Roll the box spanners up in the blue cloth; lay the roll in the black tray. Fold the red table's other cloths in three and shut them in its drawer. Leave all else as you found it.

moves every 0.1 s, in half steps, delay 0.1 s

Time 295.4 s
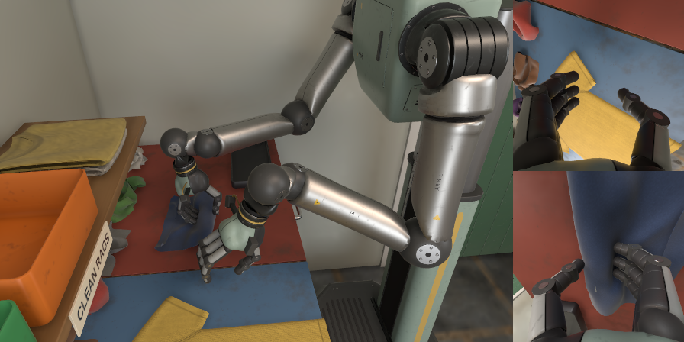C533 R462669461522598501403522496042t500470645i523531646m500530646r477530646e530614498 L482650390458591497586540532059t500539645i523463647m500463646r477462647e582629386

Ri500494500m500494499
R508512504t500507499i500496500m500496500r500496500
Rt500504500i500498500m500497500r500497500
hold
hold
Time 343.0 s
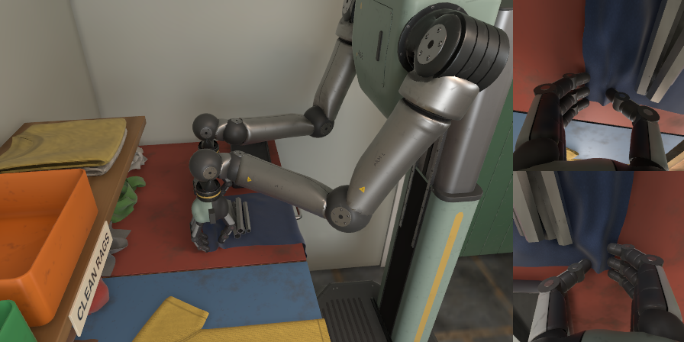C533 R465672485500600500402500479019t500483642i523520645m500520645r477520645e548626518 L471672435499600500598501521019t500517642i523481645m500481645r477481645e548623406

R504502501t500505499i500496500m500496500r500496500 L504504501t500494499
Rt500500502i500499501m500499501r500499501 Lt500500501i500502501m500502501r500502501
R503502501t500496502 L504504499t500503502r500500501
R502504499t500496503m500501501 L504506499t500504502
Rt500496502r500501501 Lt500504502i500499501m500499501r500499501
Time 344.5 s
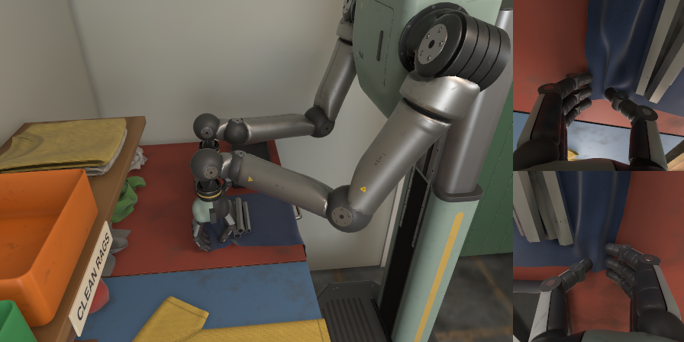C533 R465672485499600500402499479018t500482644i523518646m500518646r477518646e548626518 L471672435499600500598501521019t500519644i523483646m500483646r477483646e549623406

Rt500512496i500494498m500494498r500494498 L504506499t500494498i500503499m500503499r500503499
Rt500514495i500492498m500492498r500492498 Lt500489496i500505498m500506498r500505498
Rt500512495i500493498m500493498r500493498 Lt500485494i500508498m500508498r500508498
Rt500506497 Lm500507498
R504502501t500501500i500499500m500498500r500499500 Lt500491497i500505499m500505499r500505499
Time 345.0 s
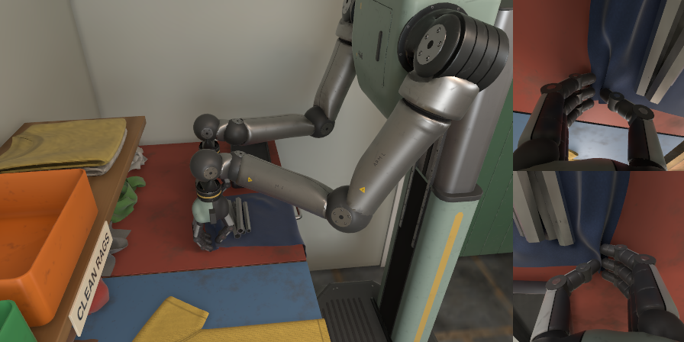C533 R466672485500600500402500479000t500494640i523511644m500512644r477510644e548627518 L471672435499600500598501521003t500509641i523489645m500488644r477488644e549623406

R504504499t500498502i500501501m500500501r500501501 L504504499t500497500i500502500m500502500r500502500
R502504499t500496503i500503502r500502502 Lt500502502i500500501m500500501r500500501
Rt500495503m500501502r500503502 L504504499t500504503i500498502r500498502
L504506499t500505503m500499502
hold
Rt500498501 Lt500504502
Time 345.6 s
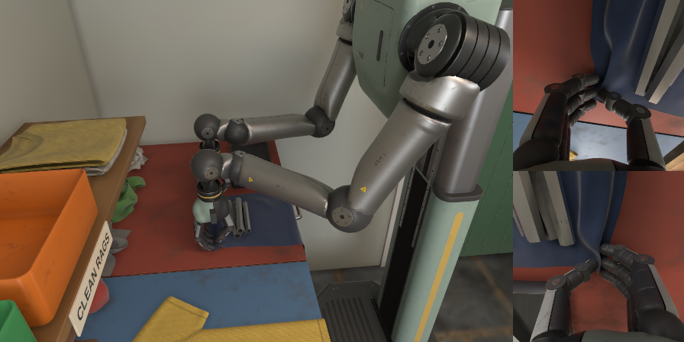C533 R466672485499600500402499479003t500490643i523511645m500511645r477511645e548626518 L471672435499600500598501521000t500508642i523491645m500491645r477491645e549623406

Rt500498501m500502501 Lt500504502i500498501m500498501r500498501
Rt500497501 Lt500505502i500497501r500497501
R503504501t500497502i500502502m500501502r500501502 L504506499t500505503i500497502m500497502r500496502
R504504501t500498501i500502501m500502501r500502501 Lt500506503r500497502
Rt500504499i500499500m500499500r500499500 Lt500506503i500497502m500497502r500497502
Rt500509497i500496499m500496499r500496499 Lt500507503i500496502m500496502
Rt500510496 L504506499t500504502i500499501m500499501r500499501
Rt500512494i500494498m500494498r500494498 Lt500501500
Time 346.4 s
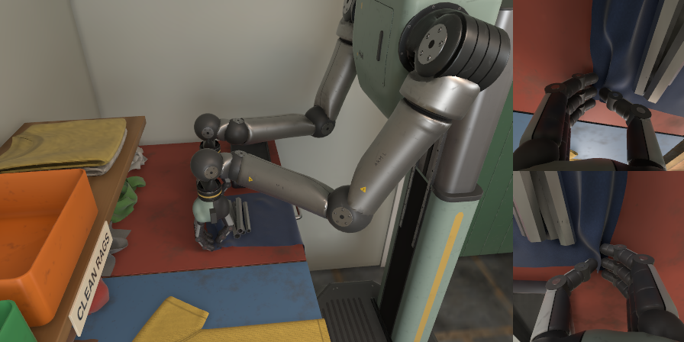C533 R466672485499600500402499479000t500492643i523510645m500510645r477509645e549627518 L471672435499600500598501521003t500510643i523490646m500490646r477489646e549623406

Rt500511495m500494498r500495498 L504506499t500494498i500504499m500503499r500503499
Rt500509496i500497499r500497499 Lt500488495i500506498m500506498r500506498
Rt500510495 Lt500488494i500507497m500507497r500507497
Rt500511494i500497499m500492498r500498499 Lt500490495i500506498m500506498r500506498
R503504501 Lt500491496m500506498
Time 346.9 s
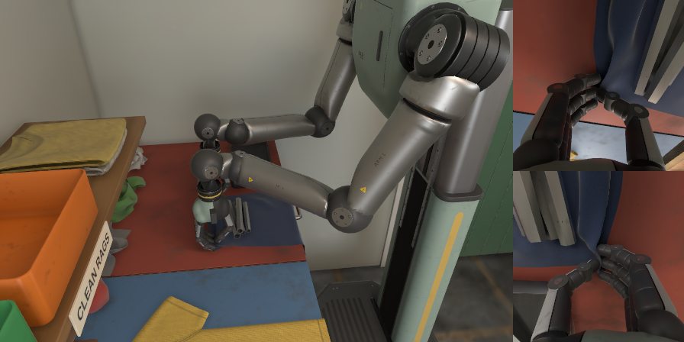C533 R466672485499600500402499479000t500493643i523507644m500511645r477505644e549627518 L472672435499600500598501521000t500505641i523495644m500493645r477494644e549623405

L504504499m500507498
L504506499
R503506501 Li500501500r500501500
Lm500508498
Lr500501500
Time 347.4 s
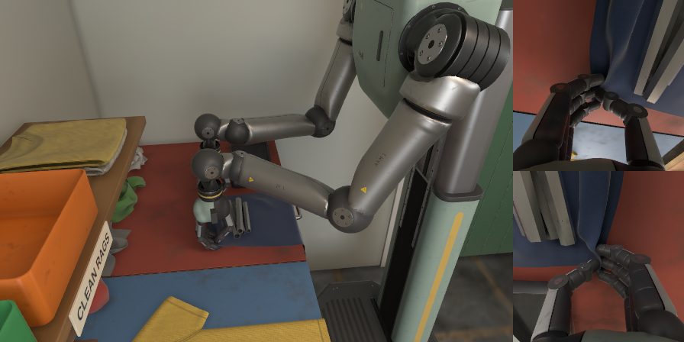C533 R466672485499600500402499479000t500494642i523506644m500511645r477504643e549627518 L472672435499600500598501521000t500503641i523498643m500491645r477498643e549623405

hold
Lt500491496m500509497r500501500
hold
L500498500500500500500i500501500
L502496499
L502496499i500502500m500510497r500501500
L502490499i500502499m500511496
L502486499t500492496
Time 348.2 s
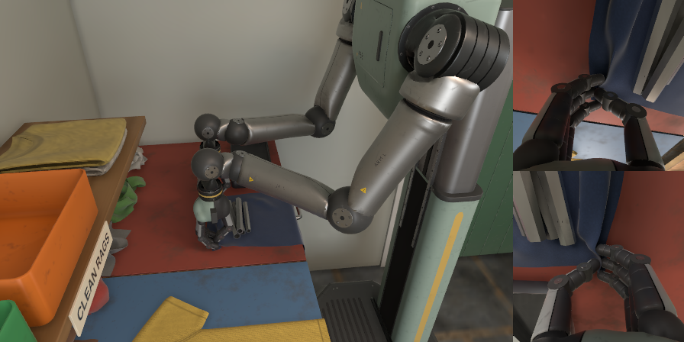C533 R466672485499600500402499479000t500494642i523506644m500511645r477504643e549627518 L472672435499600500598501521000t500502641i523499644m500490647r477499643e549623404

L502490499499500498500r500501500
hold
L500500500500500500500t500492496
Li500501500m500512496
hold
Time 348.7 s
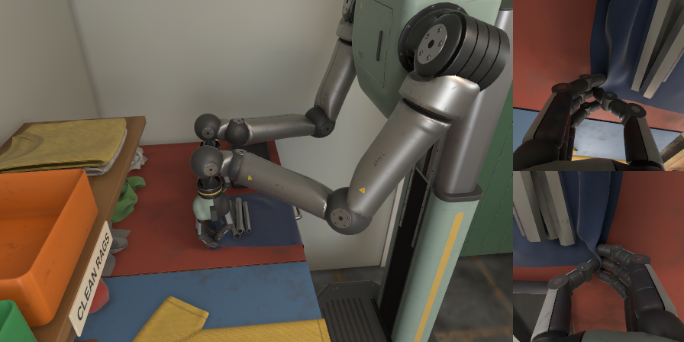C533 R466672485499600500402499479000t500494642i523506644m500511645r477504643e549627518 L472670435500600500598500521000t500501641i523501643m500490647r477500643e548623404

Lr500501500
Lt500494496i500499500m500512495r500499500
Lt500503500i500491502m500504497r500492502
Lt500517503i500481503m500493498r500482503
Lt500522504i500478503m500489499r500481503
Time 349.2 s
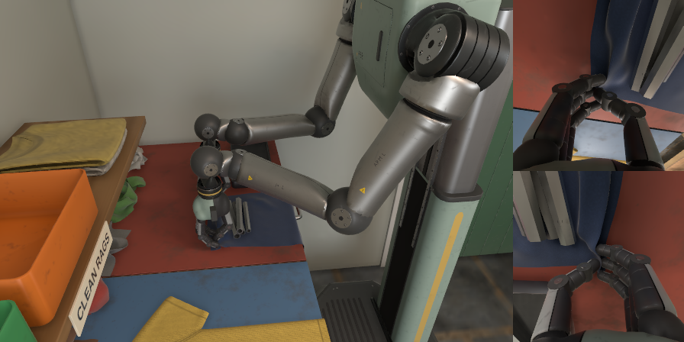C533 R466672485499600500402499479000t500494642i523506644m500511645r477504643e549627518 L472670435500600500598500521000t500502641i523500643m500490647r477499644e548623404

Lt500520503i500483502m500488500r500483502
hold
hold
hold
Lm500499500
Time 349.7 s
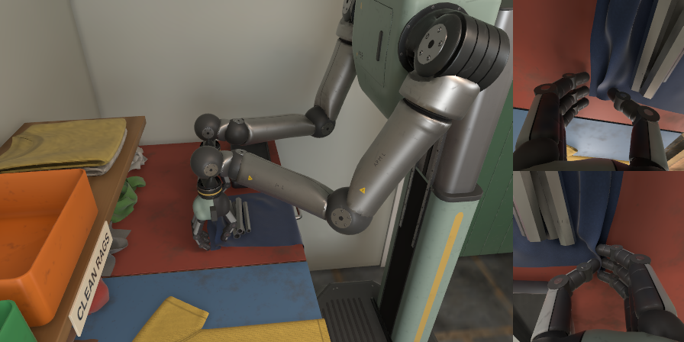C533 R466672485499600500402499479000t500494642i523506644m500511645r477504643e549627518 L472670435500600500598500521028t500524645i523478646m500478646r477478647e548623404

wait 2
L504498501500502500500
L507496502499504503500r500501500
L508498504499504503500t500499500m500501500
L508500504499506503500
L507502502
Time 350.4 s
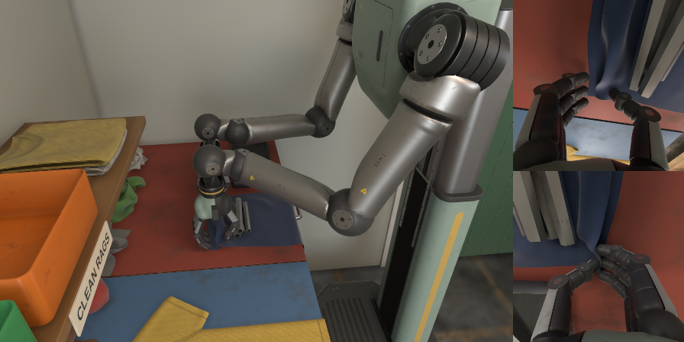C533 R466672485499600500402499479000t500494642i523506644m500511645r477504643e549627518 L473670436499600500598501519030t500525645i523477646m500477646r477477647e549623403

L507504502501504502500
L505506503
L503506503
hold
L502500499
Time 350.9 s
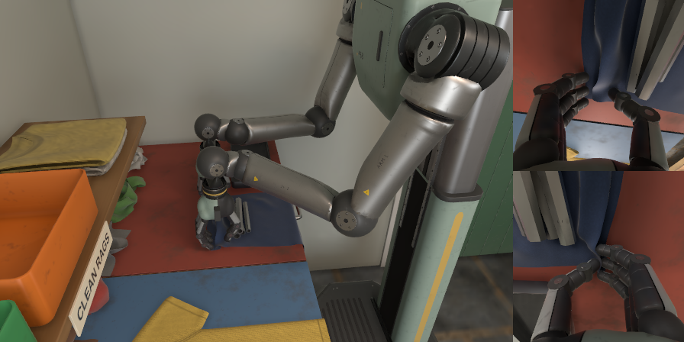C533 R466672485499600500402499479000t500494642i523506644m500511645r477504643e549627518 L474671436497600500599503516028t500524645i523477646m500478646r477478647e551624404

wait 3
L500500500
L500502500
L503504501
L503504501
L503506501
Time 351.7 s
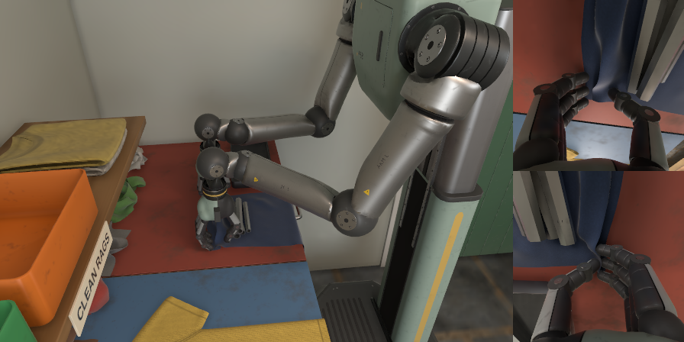C533 R466672485499600500402499479000t500494642i523506644m500511645r477504643e549627518 L474672436497600500599503516028t500523644i523477646m500478646r477478647e551624404

Lt500501501
Rt500511495 L500504500
Lt500500501i500501500m500501500r500502500
Lt500498500
Ri500497499 L503502501t500491498i500505499m500505499r500505499
Lt500485495i500508498m500508498r500508498
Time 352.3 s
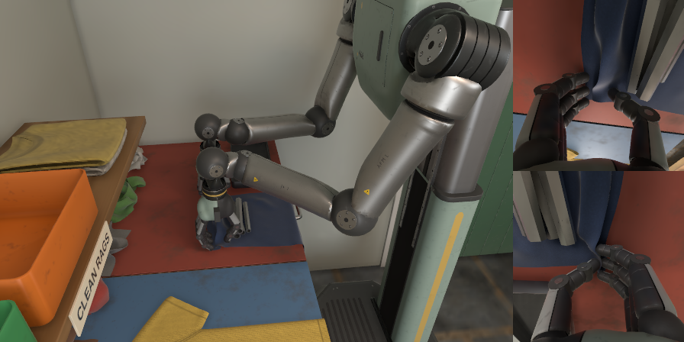C533 R466672485499600500402499479000t500494643i523506644m500511645r477504643e549627518 L474672436498600500599502516025t500522645i523479646m500479646r477480647e551624404

Lt500483494i500509498m500509498r500509497
Rt500511494 L500502500t500486495i500508498m500507498r500508498
L502502499t500492498i500505499m500505499
L502502499t500499500i500502500m500502500r500502500
L502504499t500503502i500500501m500501501r500500501
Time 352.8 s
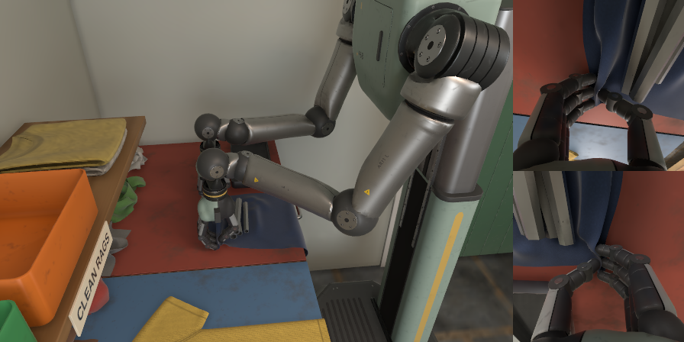C533 R466672485499600500402499479000t500494643i523506644m500511645r477504643e549627518 L474673436497600500599503516003t500508640i523488644m500487644r477489644e551624404

Lt500504502i500499501m500500501r500499501
Lt500504503i500497502r500498502
Lt500504502m500499501
Lr500497502
Lt500504501m500498501
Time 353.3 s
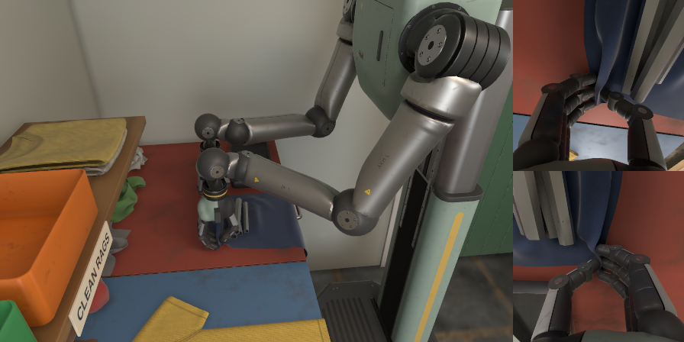C533 R466672485499600500402499479000t500494643i523506644m500511645r477504643e549627518 L474672436497600500599503516006t500512643i523488645m500488645r477490645e551624404

Lt500504502
L502504499t500504502i500497501m500497501
Lt500500501i500499501m500499501r500499501
Lt500496499i500501500m500501500r500501500
Lt500493497i500504499m500504499r500503499
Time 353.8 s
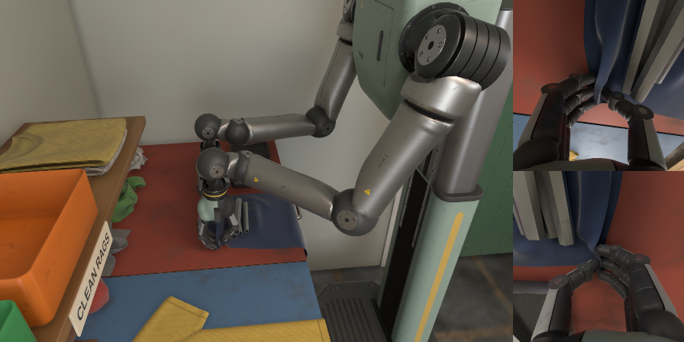C533 R466672485499600500402499479000t500494643i523506644m500511645r477504643e549627518 L474672436497600500599503516008t500512643i523487646m500487646r477489645e551624404

L502504499t500488495i500506498m500506498r500506498
Lt500489495i500506498m500506498r500506498
hold
Lt500491496i500504499m500506499r500504499
hold
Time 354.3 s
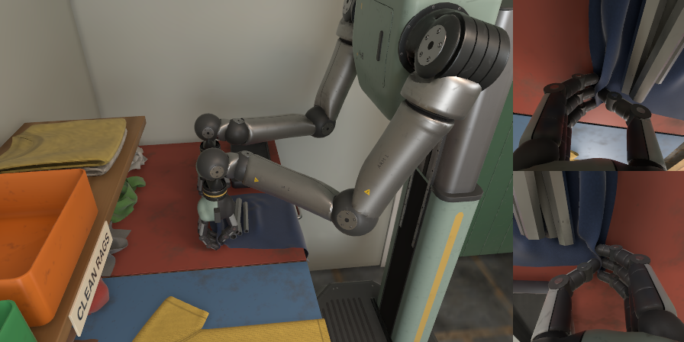C533 R466672485499600500402499479000t500494643i523506644m500511645r477504643e549627518 L474672436497600500599503516002t500508642i523491644m500488645r477493644e551624404

hold
Lt500490496i500504499m500507498
Lr500504499
hold
Lm500508498r500505498
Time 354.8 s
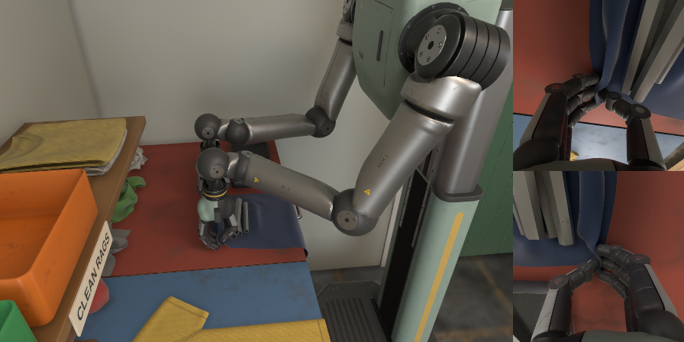C533 R466672485499600500402499479000t500494643i523506644m500511645r477504643e549627518 L474672436497600500599503516002t500508642i523492645m500488645r477494645e551624404

L502506499t500489495i500504498
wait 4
R500502500501500502500 L500500500500500500500
R497498499499500504500 L496496499499498503500
R494494500499500509500 L491492499498498507500
R489490499498500513500 L489490497499498509500i500503499
R487490500499500511500 L485490499501498508500r500505498
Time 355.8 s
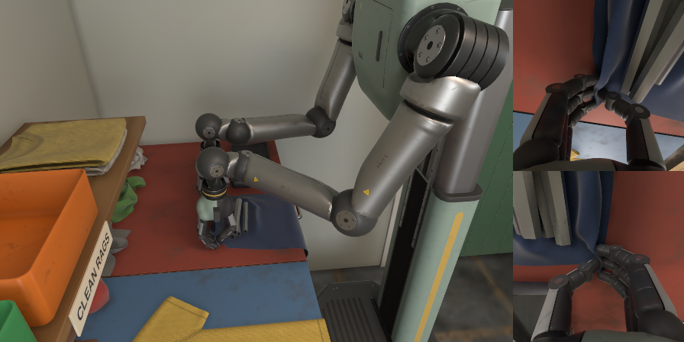C533 R465672485496600499402496479000t500494642i523505644m500512646r477504643e550627519 L472672436495600499598505517002t500507642i523493644m500488646r477494645e551624404

R485494499500500506500r500498500 L482492497500498506500m500509497
R480496498499500504500 L478494499499498504500
R478498499499500504500 L476496497499500504500
R478498499500500506500t500511495m500490497 L476498497500500506500
R480498498500500506500 L478498499
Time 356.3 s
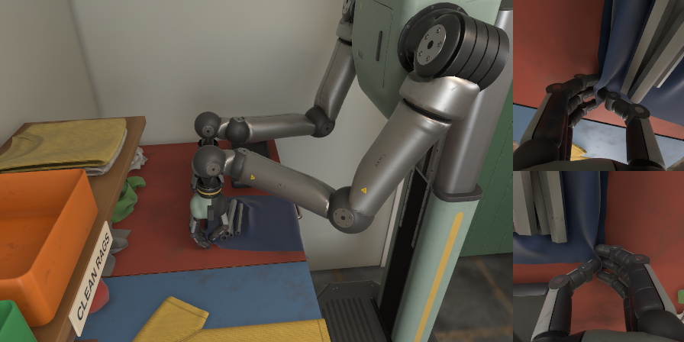C533 R460670484489599499403489479000t500495642i523505644m500512646r477503644e549627518 L467670436489599499598511518002t500507642i523494644m500488646r477495644e550623406

R480498498499500504500 L480498498499500504500
R478498499499500504500t500511494i500497499 L478498499500500506500
R478498499500500506500m500489496r500498499 L478500497
R480498498500500506500 L478498497499498504500
R480498498499500504500 L478496499500498506500
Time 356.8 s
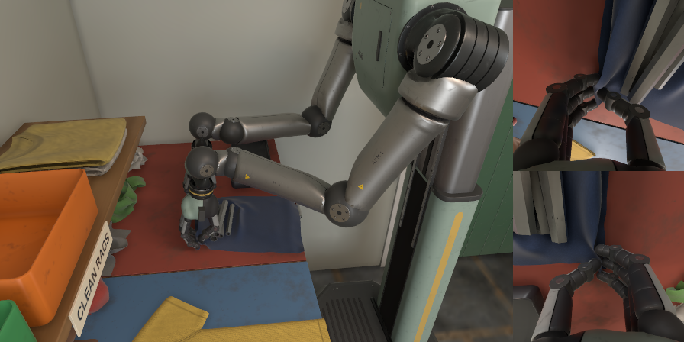C533 R454670484485599499404485479000t500495643i523505644m500512647r477502644e546625517 L460670435485599498597515518002t500507642i523494644m500488646r477495644e548623410

R480498498499500504500 L478496499500500506500
R480498498500500506500i500497499 L478498499500500506500
R478498499 L477498499
R478498499499500504500 L478498497499500504500
R480498498500500506500t500512494 L478498499500500506500
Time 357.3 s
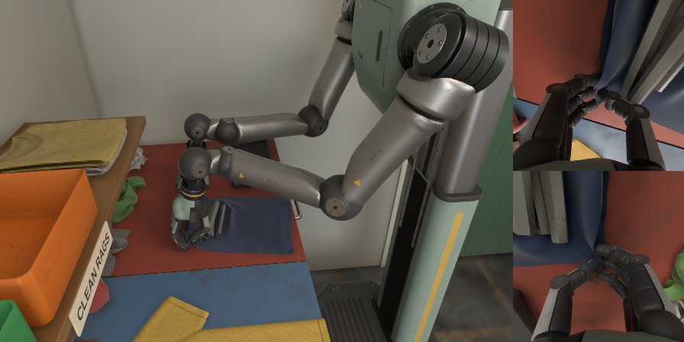C533 R448670483481598498404481479000t500495643i523505644m500512647r477502643e543624515 L454670435481598498596519519002t500507642i523494644m500488646r477495644e546621414

R480500498 L478498499
R480498498499500504500 L478496499499498504500
R480496498500500506500 L476498497500498506500
R480498498500500506500 L478498499500500506500
R478498499499500504500 L478498497500500506500
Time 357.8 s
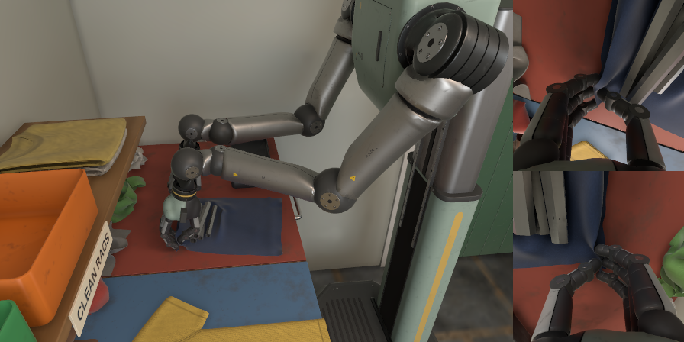C533 R441670483476597498405476479000t500495643i523505644m500512647r477502643e539622513 L446670434476597498595524520002t500507642i523494644m500488646r477495644e543619418

R480498498499500504500 L478496497
R480498498499500504500 L478498499501500504500
R480498498499500504500 L478498499500498506500
R483498499500500506500 L480498498e492494503
R485498499 L482496497499500504500e492496496
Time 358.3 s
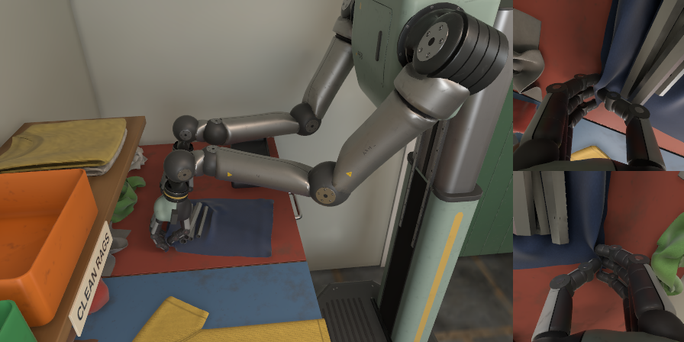C533 R435670482473596498406473479000t500495643i523505644m500512647r477502643e537621512 L440670434472596498594527520002t500507642i523494644m500488646r477495644e541617421

R487498498499500504500 L486498496499500504500e494496500
R489498497 L489498497e494496502
L496496499501500502500
L500496500
R503498501
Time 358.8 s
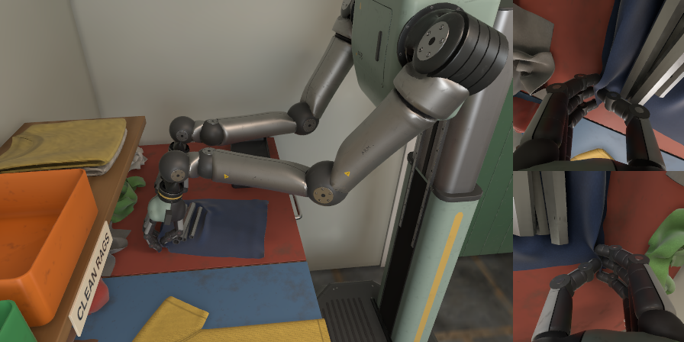C533 R432670482470595497407470479000t500495643i523505644m500512647r477502643e535620511 L436670433470595497593530521002t500507642i523494644m500488646r477495644e539617420

hold
hold
R504494499 L504496499
R506490498501502502500 L506492498501500502500
R508486497 L505488496
R510484499501502502500 L507486496501502502500
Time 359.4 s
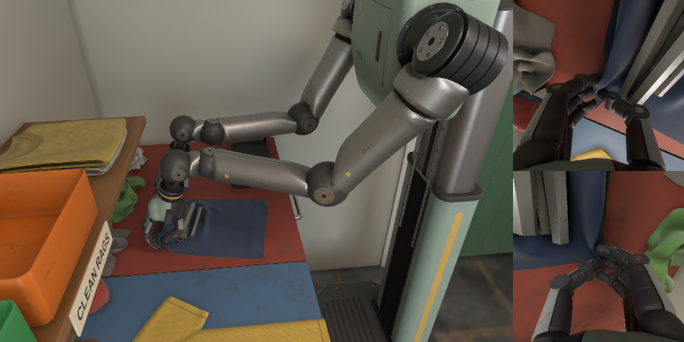C533 R432669482469595498407469479000t500495643i523505644m500512647r477502643e536620511 L436669433469595498593530521002t500507642i523494644m500488646r477495644e540617420

R512482498501502502500 L507484496501502504500
R511480496501502504500 L509486497
R511480496 L509484497499500503500
R514482497499500503500 L509484497499502504500
R516484497499500503500 L511486496
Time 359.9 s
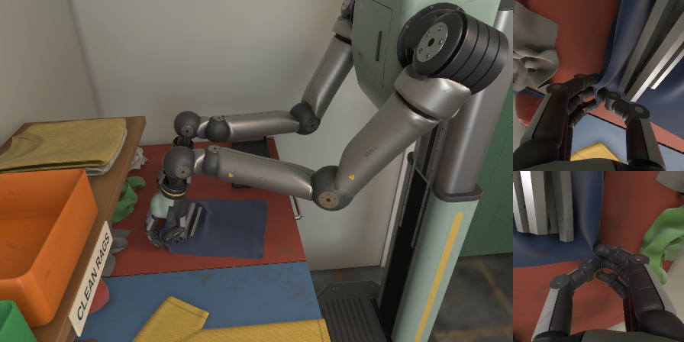C533 R435665481467594499408467480000t500495643i523505644m500512647r477502643e537621514 L438666433467594498593533520002t500507642i523494644m500488646r477495644e542619418

R518486498501502504500 L515488495501500502500
R518486498501502504500 L515490495501500502500
R520486498 L516490497499502504500
R520488498499500503500 L516488499i500503499
R520488498499502504500 L516490497501500502500
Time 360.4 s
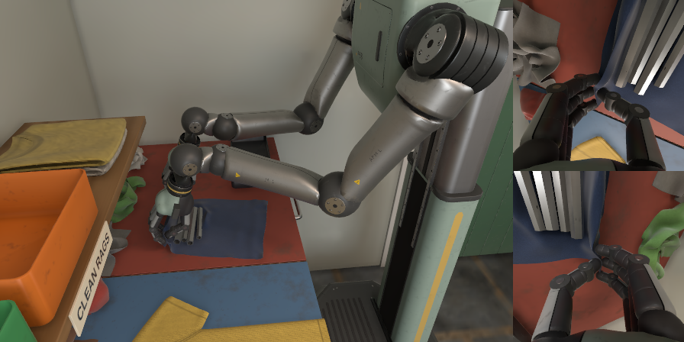C533 R439661480464593499408465481000t500495643i523505644m500512647r477502643e540623517 L441663432464593499592536518002t500507642i523494644m500488646r477495644e546621415

R520488498 L515490495501500502500
R520490498501500504500 L516490497499502504500
R523494499 L518492498
R523496499499500503500 L518494498501500502500
R522496497499502503500 L516494497501500502500
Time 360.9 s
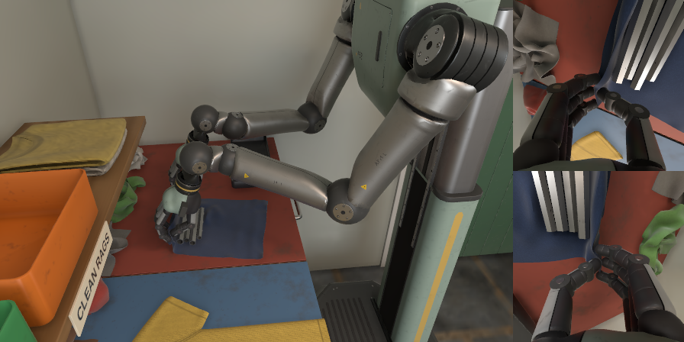C533 R444659480461592500409462482000t500495643i523505644m500512647r477502643e543625522 L445661431462592499591538517002t500507642i523494644m500488646r477495644e550623412

R522498497 L518496498
R523498499 L518498498501502502500
R525498498501500502500 L518498498
R525498498 L518498498501500502500
R523500501501502502500 L518498498501500502500
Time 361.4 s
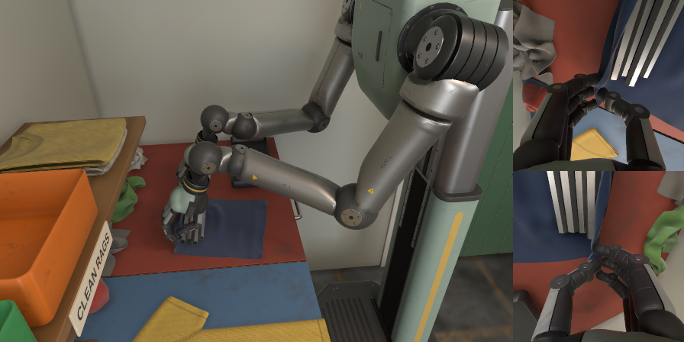C533 R450659479459591500410460483000t500495643i523505644m500512647r477502643e547626527 L450660431460592500590539517002t500507642i523494644m500488646r477495644e555626409

R523500499501502502500 L518498498501502502500
R523502499 L518498498501502502500
R523502499501500502500 L518500498
R523504499 L518500498501500502500
R521506499499500503500 L518502498
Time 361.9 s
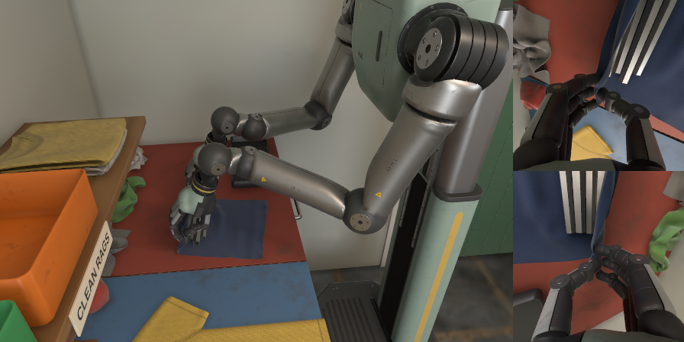C533 R456660479458591501410459483000t500495643i523505644m500512647r477502643e549626532 L454660431459591500590541516002t500507642i523494644m500488646r477495644e559627408

R520506498499500503500 L518502498499500503500
R521506499501500502500 L518502498499500504500
R522506501501500502500 L518504498
R523508499501500502500 L516504499501500502500
R521508499501500502500 L516504499501500502500
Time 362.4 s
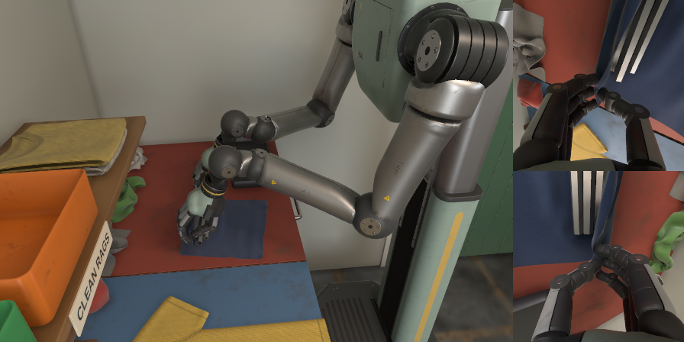C533 R461662479456590500411457484000t500495643i523505644m500512647r477502643e552627537 L459662430456590500589543516002t500507642i523494644m500488646r477495644e564629406

R519508500 L518506498501500502500
R518510498499500503500i500496499 L516504497
R518512498 L516506497499500503500
R519512500 L514508497
R516512499501500502500 L515510499501500502500
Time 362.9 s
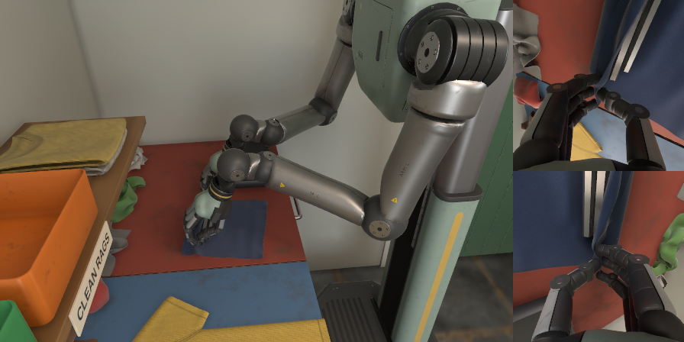C533 R466665479455589500412456484000t500495643i523506645m500512647r477502643e554627539 L462663430455589500588544516002t500507642i523494644m500488646r477495645e568630406

R515514499 L513510500
R515514501 L512508498
R515512499 L512506498t500490495
R512510498 L510508499501500502500
R510508499501500502500m500488496 L508506497
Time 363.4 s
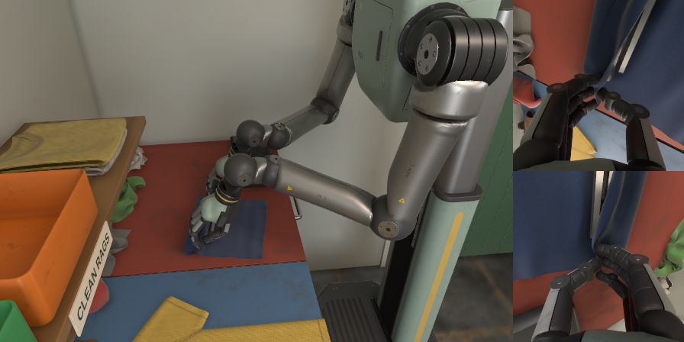C533 R469669479454589500412455484000t500495643i523506645m500512647r477501643e557627542 L466666430454589501588545516002t500507642i523494644m500488646r477495645e574630407

hold
R503500501
hold
hold
hold
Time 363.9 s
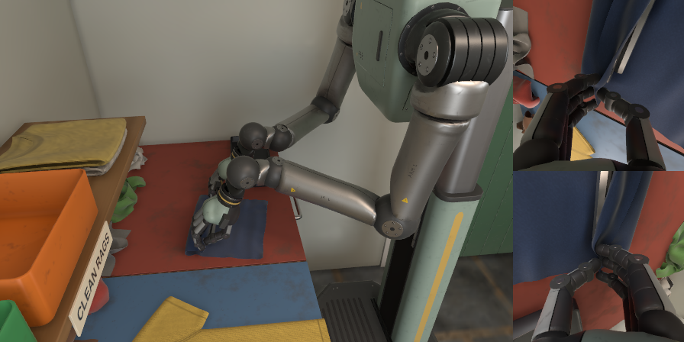C533 R470670479453589500413454484000t500495643i523506645m500512647r477501643e557627543 L466667430454589501587546516002t500507642i523494644m500487646r477495645e575630408

L504500501
R504498501 L506500500
L508500499
R506500500 L508500499
R506500500 L510500499
R506498500 L510500499
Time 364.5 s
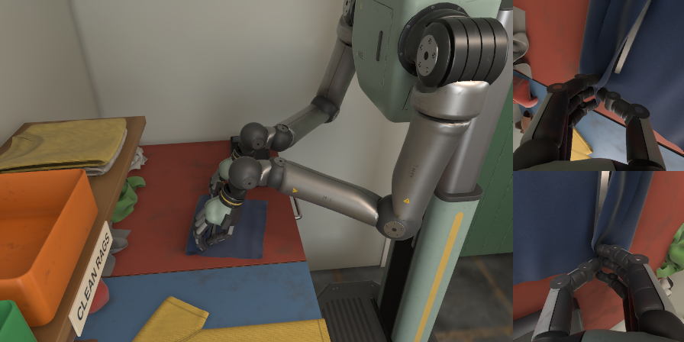C533 R471670479453589500413454484000t500495643i523506645m500512647r477501643e557626543 L467668430454589501587546516002t500507642i523494644m500487646r477495645e576631407

R506498500 L511500501
R506500500 L511500501
R506500500 L511502501
R508498499 L510502499
R508498499 L510502499
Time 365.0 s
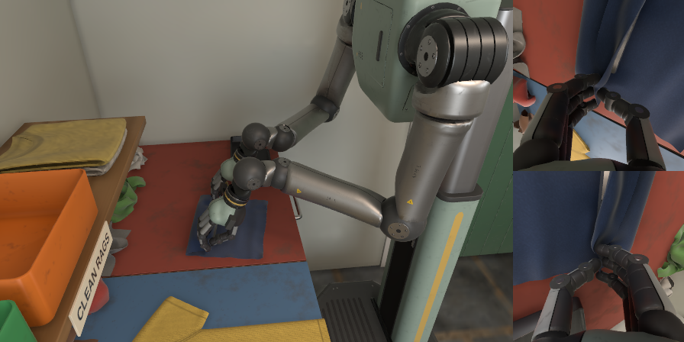C533 R472670479453589501413454484000t500495643i523505645m500512647r477501643e557626544 L470668430454589501587546516002t500507642i523494644m500487646r477495645e578631406

R506498498 L510502499
R506500498 L509500501
R506498500 L509500501
R506498500 L508500499
L506500500
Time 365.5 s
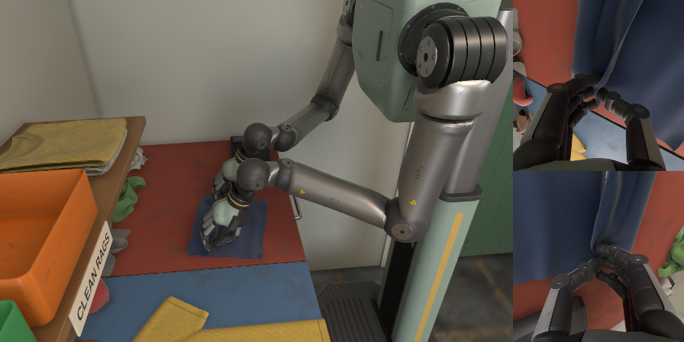C533 R474670479453588500413454484000t500495643i523505645m500512647r477501643e557626546 L472669430454589501587546516002t500507642i523494644m500487646r477495645e580631406

hold
hold
hold
R506500500 L506500500
R510500499 L510500499
R510500499 L512500498
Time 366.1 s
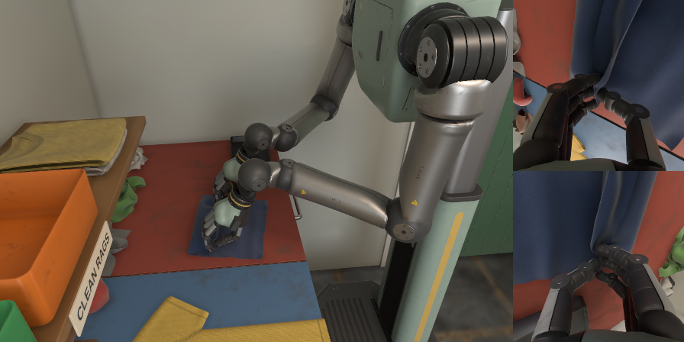C533 R474670479453589501413454484000t500495643i523505645m500512647r477501643e557626546 L473669430454589501587546516002t500507642i523494644m500487646r477495645e580631406

R508498499r500499500 L510500499
R508498499t500507496i500499499m500491497r500501501 L506500500t500493498i500501500m500508498r500502500
R506496500t500499500i500502501m500495499r500506503 L504498499t500501501i500496501m500503499r500496501
Rt500490502i500508502m500501500r500512503 L504498499t500508503i500493502m500499500r500493502
R504496499t500493502i500505502m500498500r500508503 Lt500507502i500495502m500501500
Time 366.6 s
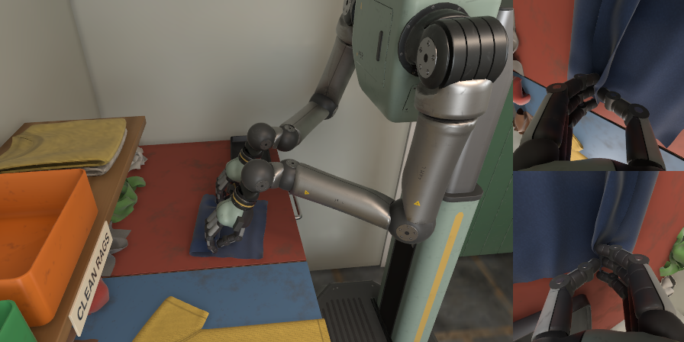C533 R476670479453588501413454484000t500494643i523506645m500512647r477504645e556625547 L474669430454589501587546516002t500508643i523492645m500488647r477493646e582631405

Rt500490502i500507501m500503500r500510502 L504496501t500511502i500493501m500497500r500493501
R504496499t500496501i500502501m500501500r500503501 Lt500504500i500498500m500499500r500497500
R504496499t500495500i500504500m500504500r500504500 L504496499t500505500i500496500m500496500r500496500
R504494501t500499500i500501500m500501500r500500499 L504496499t500501500i500499500m500499500r500499500
R506492500t500496500i500504500m500504500r500503500 L506494500t500504500i500495500m500495500r500495500
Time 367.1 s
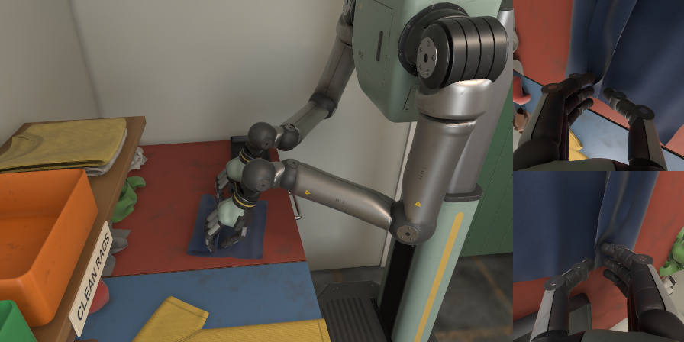C533 R476669478453589501413454484011t500485645i523513647m500513647r477514647e556625548 L475669430454589501587546516014t500517645i523485646m500485647r477485647e582631404

R506492500t500499500i500501500m500501500r500501500 L506492500t500502500i500498500m500498500r500498500
R506492500t500496500i500504500m500504500r500504500 L506490500t500505500i500495500m500495500r500495500
R508492499t500494500i500506500m500506500r500506500 L508492499i500496500m500496500r500496500
L506494500
hold
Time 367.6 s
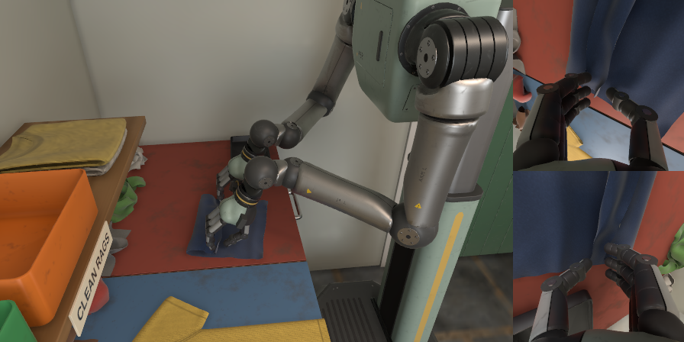C533 R478668479453588501413454484020t500480645i523518647m500518647r477518647e554624550 L476667430454589501587546516024t500521645i523480646m500480647r477480647e582631401

hold
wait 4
R503498497
hold
hold
hold
